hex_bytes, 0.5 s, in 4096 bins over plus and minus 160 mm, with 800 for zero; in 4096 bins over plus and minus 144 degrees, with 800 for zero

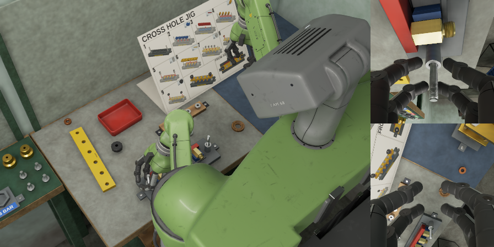R 194 986 1022, 0 100 0, 91 0 -41, 24, tips 18 -20 146, 18 20 147, -18 20 146, -18 -20 147. L -112 1150 656, -41 88 -22, 47 0 -88, 26, tips 18 21 146, 18 -21 146, -18 -12 143, -18 11 143. Base. Camera 1210, 1 79 61, 100 -1 0

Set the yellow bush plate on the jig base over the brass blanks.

800800800800800800CFE80080080080080080080080080080080080066A6AE6AA8458348988E180087A80080078C8008007538168008BC816800800800
